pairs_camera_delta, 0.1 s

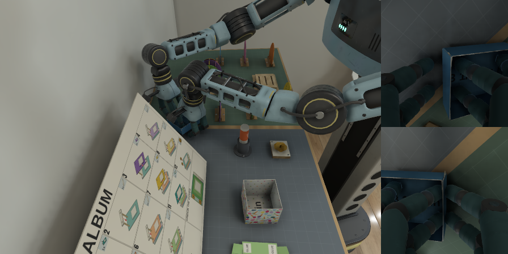R -53 -40 862, 25 80 54, -62 -30 72, 0, tips 19 -7 131, 19 7 131, -19 7 131, -19 -7 131. L 1 1 815, -4 59 81, -65 -63 43, 22, tips 19 19 131, 19 -20 131, -19 -20 131, -19 19 131. Base. Camera 600, -8 -70 -71

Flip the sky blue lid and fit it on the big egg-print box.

R: position x=+1 y=+0 z=+0 rotation rx=+0.1 ry=-0.2 rz=+0.0 thumb thumb_x=+0 thumb_y=+3 thumb_z=-1 index index_x=+0 index_y=-7 index_z=-3 middle middle_x=+0 middle_y=-6 middle_z=-2 ring ring_x=+0 ring_y=+6 ring_z=-2 | L: position x=+4 y=-14 z=-26 rotation rx=-0.1 ry=+0.1 rz=+0.0 grip=+1 thumb thumb_x=+0 thumb_y=+1 thumb_z=+1 index index_x=+0 index_y=+0 index_z=+0 middle middle_x=+0 middle_y=+0 middle_z=+0 ring ring_x=+0 ring_y=+1 ring_z=+0 | base forward=+0 left=+0 turn_left=+0.0
